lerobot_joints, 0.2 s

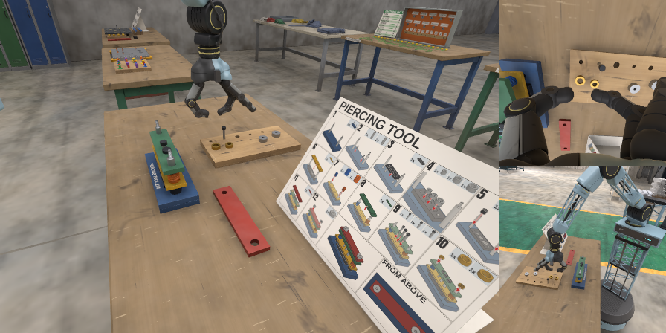R joints 18 52 -8 100 13 29 23, 677 -276 129, 0 -1 -100, 54 -84 0, 28, tips 0 -27 158, 30 125 157, 0 24 160, -30 125 157. Torso joints 735. Base. Camera -144 -483 471, 84 9 -54, 11 -99 1
{"j1.pos": 17.9, "j2.pos": 51.9, "j3.pos": -8.1, "j4.pos": 100.0, "j5.pos": 12.6, "j6.pos": 28.8, "j7.pos": 23.4, "grip.pos": 18, "thumb_x.pos": 0.0, "thumb_y.pos": -27.1, "thumb_z.pos": 157.9, "index_x.pos": 30.3, "index_y.pos": 125.0, "index_z.pos": 156.6, "middle_x.pos": 0.0, "middle_y.pos": 24.2, "middle_z.pos": 160.2, "ring_x.pos": -30.3, "ring_y.pos": 124.5, "ring_z.pos": 157.2, "t1.pos": 735.0, "forward.pos": 0.0, "left.pos": 0.0, "turn_left.pos": 0.0}

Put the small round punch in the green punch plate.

{"j1.pos": 18.3, "j2.pos": 55.7, "j3.pos": -8.2, "j4.pos": 93.4, "j5.pos": 12.6, "j6.pos": 31.2, "j7.pos": 23.6, "grip.pos": 18, "thumb_x.pos": 0.0, "thumb_y.pos": -27.4, "thumb_z.pos": 158.0, "index_x.pos": 30.3, "index_y.pos": 125.7, "index_z.pos": 156.6, "middle_x.pos": 0.0, "middle_y.pos": 24.3, "middle_z.pos": 160.3, "ring_x.pos": -30.3, "ring_y.pos": 124.4, "ring_z.pos": 157.3, "t1.pos": 735.1, "forward.pos": 0.0, "left.pos": 0.0, "turn_left.pos": 0.0}
